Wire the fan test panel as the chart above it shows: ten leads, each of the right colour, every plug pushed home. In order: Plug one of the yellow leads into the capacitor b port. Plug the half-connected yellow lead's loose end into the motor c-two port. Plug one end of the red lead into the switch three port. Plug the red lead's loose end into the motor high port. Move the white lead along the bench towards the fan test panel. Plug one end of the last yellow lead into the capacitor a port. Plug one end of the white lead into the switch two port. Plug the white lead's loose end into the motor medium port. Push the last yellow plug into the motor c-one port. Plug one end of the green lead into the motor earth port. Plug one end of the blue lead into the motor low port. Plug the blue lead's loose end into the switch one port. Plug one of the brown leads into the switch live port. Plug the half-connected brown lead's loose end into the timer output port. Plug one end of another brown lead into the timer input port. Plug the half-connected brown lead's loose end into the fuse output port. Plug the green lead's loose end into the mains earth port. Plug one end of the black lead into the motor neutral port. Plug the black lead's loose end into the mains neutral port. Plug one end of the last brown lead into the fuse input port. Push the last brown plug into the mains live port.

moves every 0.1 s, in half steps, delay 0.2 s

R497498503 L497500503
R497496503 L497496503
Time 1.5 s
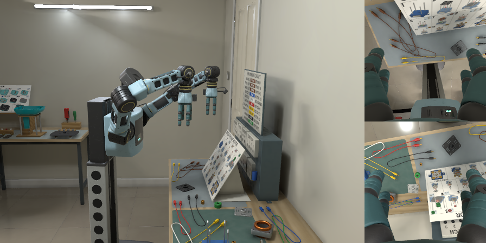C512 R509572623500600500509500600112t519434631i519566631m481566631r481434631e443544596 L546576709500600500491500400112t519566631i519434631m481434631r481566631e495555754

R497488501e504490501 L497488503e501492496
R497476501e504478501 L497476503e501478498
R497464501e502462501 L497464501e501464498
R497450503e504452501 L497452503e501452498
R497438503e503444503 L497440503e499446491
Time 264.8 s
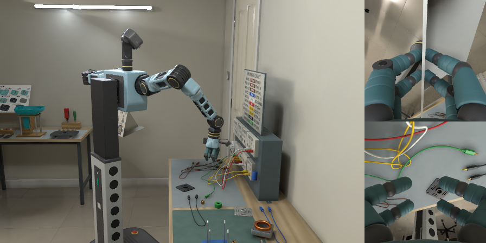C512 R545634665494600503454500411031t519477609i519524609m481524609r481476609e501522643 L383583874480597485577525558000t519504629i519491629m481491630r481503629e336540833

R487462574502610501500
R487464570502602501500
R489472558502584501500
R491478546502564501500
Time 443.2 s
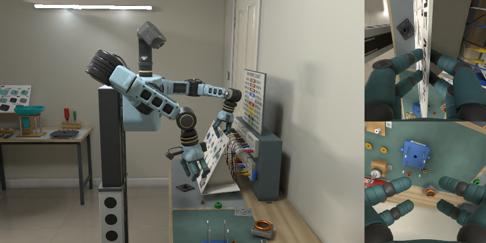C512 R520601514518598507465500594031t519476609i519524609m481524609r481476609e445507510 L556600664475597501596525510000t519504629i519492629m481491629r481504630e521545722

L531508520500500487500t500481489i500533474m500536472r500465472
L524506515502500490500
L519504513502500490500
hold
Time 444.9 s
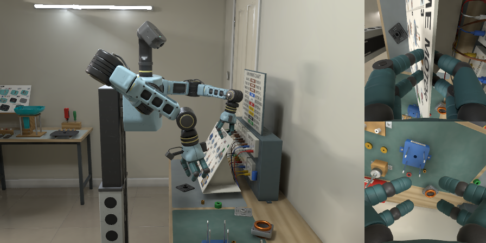C512 R520601515518598507465500594031t519476609i519524609m481524609r481476609e445507510 L559602669474597501596525510000t519505630i519492628m481492629r481504630e519546724

L438498513500502528500
L436498510501502526500
L434500510500502523500
L437500509501502522500
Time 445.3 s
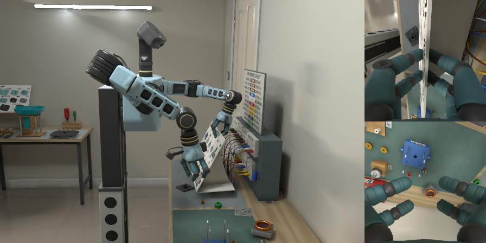C512 R520601515518598507465500594031t519476609i519524609m481524609r481476609e445507510 L549602671461592501592539508000t519505629i519492629m481491629r481503630e518547726

L442500506500502517500
L451500505501502513500
L463500503500500511500
L473500503
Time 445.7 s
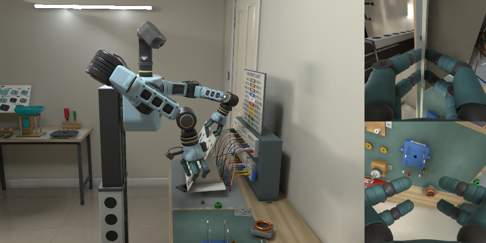C512 R520601515518598507465500594031t519476609i519524609m481524609r481476609e445507510 L540602672451587501587548507000t519504629i519492629m481491629r481503629e515548728

L482498502
hold
hold
L497498501501500503500
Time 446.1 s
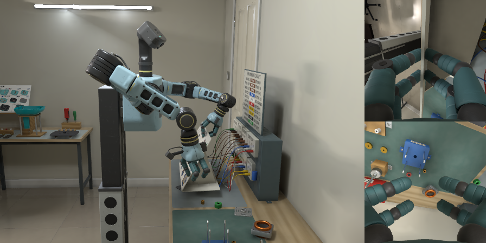C512 R520601515518598507465500594031t519476609i519524609m481524609r481476609e445507510 L536603672448586501585551507000t519505629i519492629m481491629r481503629e514549730

hold
hold
hold
L497498501499500502500
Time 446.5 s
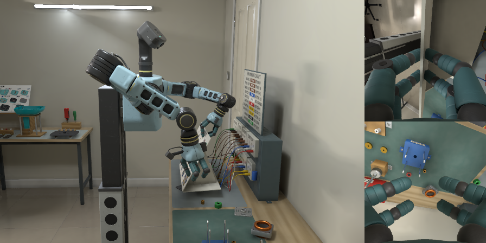C512 R520601515518598507465500594031t519476609i519524609m481524609r481476609e445507510 L536602672448585501585552508000t519505629i519492629m481491629r481503629e514549729

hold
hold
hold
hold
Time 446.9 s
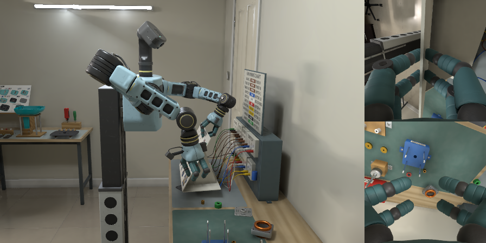C512 R520601515518598507465500594031t519476609i519524609m481524609r481476609e445507510 L535602672447585501585553507000t519505629i519492629m481491629r481503629e514549729

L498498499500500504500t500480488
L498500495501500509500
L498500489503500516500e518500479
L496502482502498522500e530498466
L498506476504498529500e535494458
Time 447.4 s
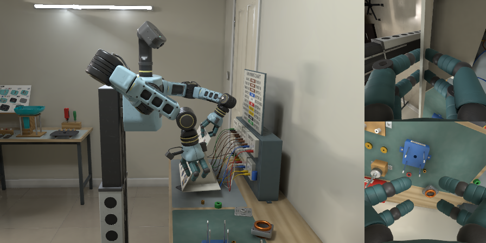C512 R520601515518598507465500594031t519476609i519524609m481524609r481476609e445507510 L535603672445584501583555507000t519505629i519492629m481491629r481503629e516549728

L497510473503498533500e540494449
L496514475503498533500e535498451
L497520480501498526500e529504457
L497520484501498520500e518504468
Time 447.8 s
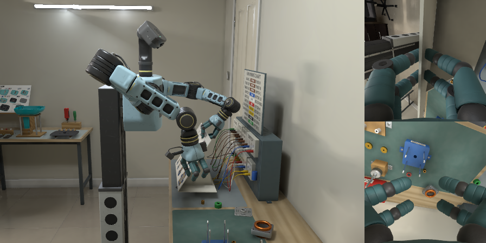C512 R520601515518598507465500594031t519476609i519524609m481524609r481476609e445507510 L535604668433574502574567509000t519505629i519492629m481491630r481503629e521549721

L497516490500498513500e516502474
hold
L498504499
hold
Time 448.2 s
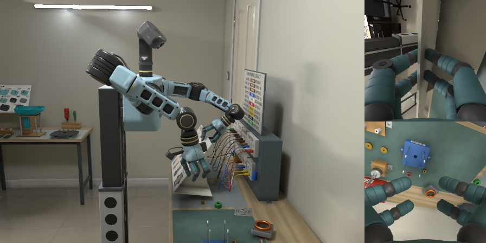C512 R520601515518598507465500594031t519476609i519524609m481524609r481476609e445507510 L535607665425566501566575510000t519505629i519492629m481491630r481503629e524549717

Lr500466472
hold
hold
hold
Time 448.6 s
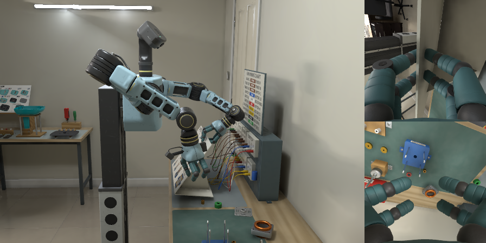C512 R520601515518598507465500594031t519476609i519524609m481524609r481476609e445507510 L535607665425566501566575510000t519505629i519492629m481490630r481503629e524549716

L497500501501502503500
L497502501
L497506501
L499506502
L499506502
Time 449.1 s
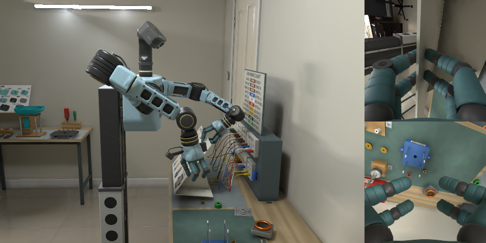C512 R520601515518598507465500594031t519476609i519524609m481524609r481476609e445507510 L535608665424565501565575510000t519505629i519492629m481490630r481503629e524549716

L499506502
L497506503
L497506503
L497506503
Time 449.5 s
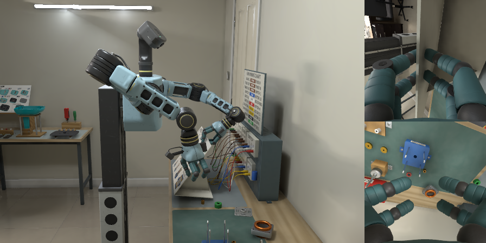C512 R520601515518598507465500594031t519476609i519524609m481524609r481476609e445507510 L535609665424565501565575510000t519505629i519492629m481490630r481503629e524550715

L497506501
L497506501
L497506501
L497506501
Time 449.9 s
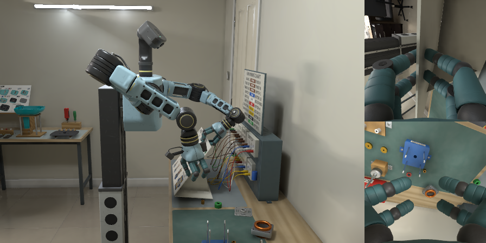C512 R520601515518598507465500594031t519476609i519524609m481524609r481476609e445507510 L535610665424565501565575510000t519505629i519492629m481490630r481503629e524551715

L497504501
hold
hold
hold
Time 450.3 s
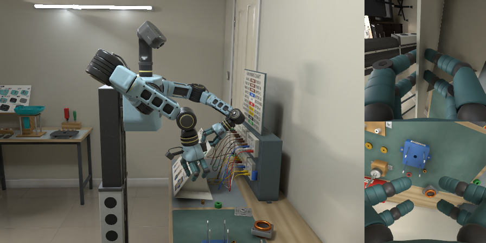C512 R520601515518598507465500594031t519476609i519524609m481524609r481476609e445507510 L535611665424565501565575510000t519505629i519492629m481490630r481503629e524551715

L502498501501500498500
L508498501t500479487m500537471r500466473
L518498503501500496500
L526498503501500496500
L535498502501500492500
